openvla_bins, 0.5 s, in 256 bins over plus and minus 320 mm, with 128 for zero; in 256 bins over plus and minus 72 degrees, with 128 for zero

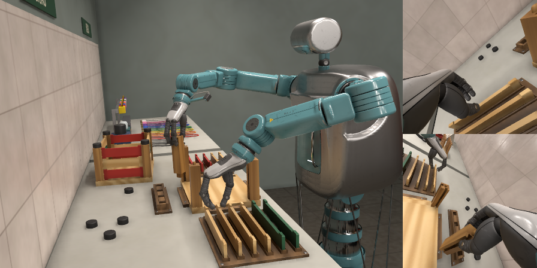R -84 24 1421, 5 98 20, -54 20 -82, 26, tips 15 25 124, 21 65 126, 4 66 125. L 42 183 1068, -3 99 17, 96 -2 27, 18, tips 15 -30 124, 21 -63 126, 4 -63 125. Base. Camera 1338, -5 -98 -19

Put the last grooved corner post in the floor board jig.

156 124 144 123 49 113 30 128 128 128 128 128 128 128 128 128 126 135 125 128 135 131 46 128 128 128 128 128 128 128 128 128 128 128 128
